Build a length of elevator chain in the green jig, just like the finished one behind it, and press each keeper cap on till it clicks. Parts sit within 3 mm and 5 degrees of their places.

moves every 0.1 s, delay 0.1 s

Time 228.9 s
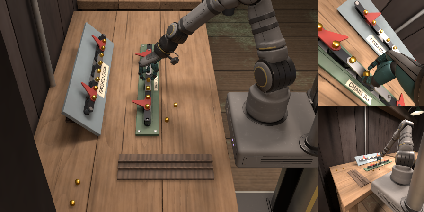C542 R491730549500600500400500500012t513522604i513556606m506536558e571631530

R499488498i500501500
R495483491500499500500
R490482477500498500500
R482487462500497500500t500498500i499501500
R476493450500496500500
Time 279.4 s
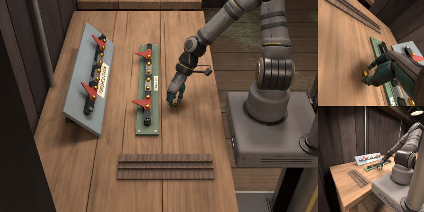C542 R517741525500600500429500430013t513521605i513558605m506536562e587637543

Ri500499500
hold
R499500500t500504500i500498500
Rt500506500i500495500
Rt500506500
Rt500506500i500495500
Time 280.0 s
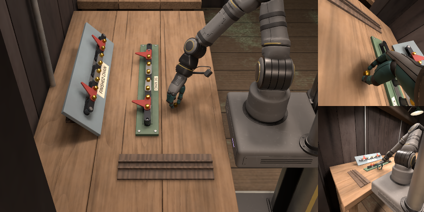C542 R517741525500600500429500430009t513524605i513556605m506536562e587637543

Rt500506500i500495500
Rt500502499i500498499
Rt501506498i501494498m500500499
Rt501507497i501493497m500500497
Rt501508497i501493498
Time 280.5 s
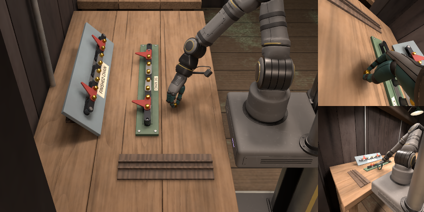C542 R517741525500600500429500430004t513528605i513552605m506536562e587637543

Rm500500497
Rt500506499i501494499m500500497
Rt500504499i501495499
hold
hold
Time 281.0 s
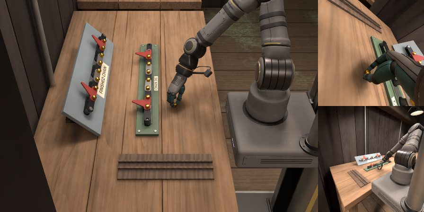C542 R517741525500600500429500430003t513528605i513552605m506537557e587637543

R499494501i500496499
R498487505500501500500
R494479517500504500500
R489475531500508500500
R483473547499510500500
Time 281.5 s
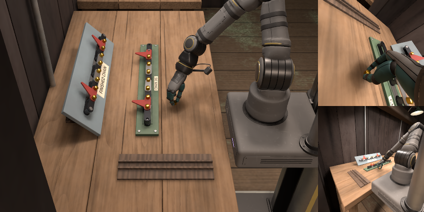C542 R516737528500600500428500431003t513528604i513552606m506536557e588635541

R480472558500512500500
R478474564500512500500
R477477566500512500500
R476482567500512500500
R476486567500513500500t500505499i501494499
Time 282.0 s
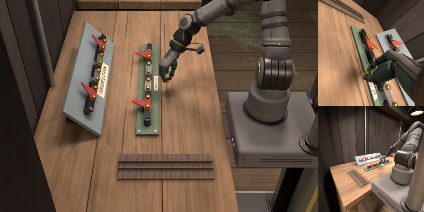C542 R508727549500600500418500442003t513528604i513552606m506536557e587636541

R477491567501513500500t500506498i501494498
R477496567501513500500t500507498i501493498m500501499
R477500567501512500500t501508498i501492498m500501498
R477504566501512500500
R478506563501512500500
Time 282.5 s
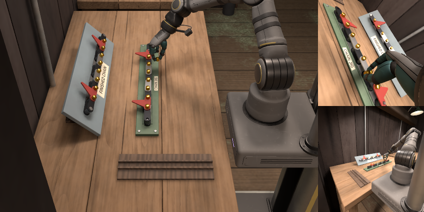C542 R498724579500600500409500459003t512529604i513552606m506537556e577647550

R480508557501512500500m500500499
R484507545501511500500
R488506531501509500500
R493503517
hold
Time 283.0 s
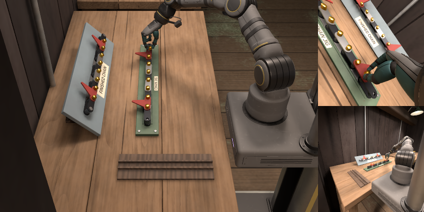C542 R492726598501600500404500473003t512529605i513551606m506537554e568660554

hold
hold
hold
R499501500500501501500
R499503500
R499504500
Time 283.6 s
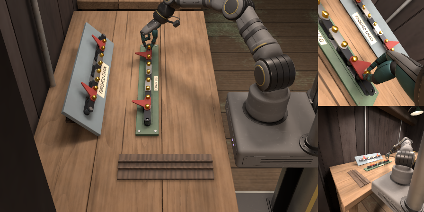C542 R491727599500600500403500474003t512529605i513551606m506537554e568660554

R500505500
R500506500
R500507500
hold
R500503499
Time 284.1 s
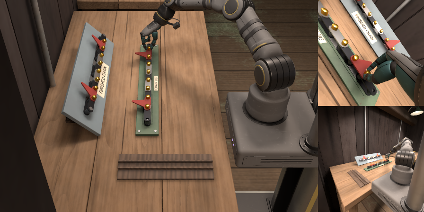C542 R491729599500600500403500475003t512529605i513551606m506537554e568661555

hold
hold
Rt501506499i501493498
Rt501505499i501495498m500500501
Rt500502499i500498499
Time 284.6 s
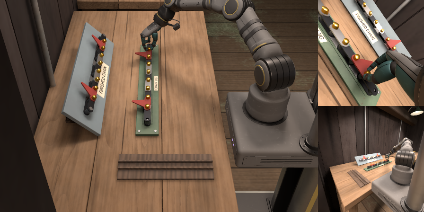C542 R491730599500600500403500475003t513528605i513551606m506537554e568661555

Rt500501499i500501500m500500499
Rt500500499m500500499
Rt500499500i500501500
Rt500498500i500502500
Rt500497500i500503500
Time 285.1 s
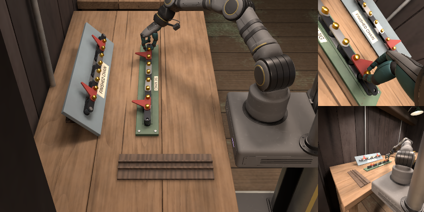C542 R491730599500600500403500475005t513527604i513553606m506537554e568661555

Rt500495500i500504500m500500502
Rm499501503
Rm499500505
hold
R500493500
